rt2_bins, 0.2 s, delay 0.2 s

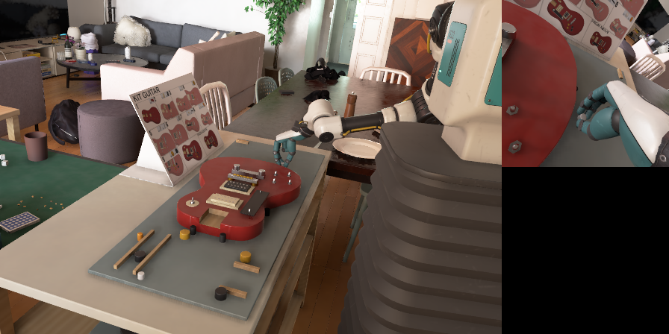R 350 -498 52, 0 0 -100, 83 -55 0, 6, tips 15 37 124, 24 58 125, 6 58 125, -10 40 61, -21 40 55. Base. Camera 349 846 604, 7 -91 -40, -99 -12 9

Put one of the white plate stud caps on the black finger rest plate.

0 134 160 139 128 127 162 255 128 128 128 128 128 128 128 128 128 128 128 127 128 129 127 128 128 128
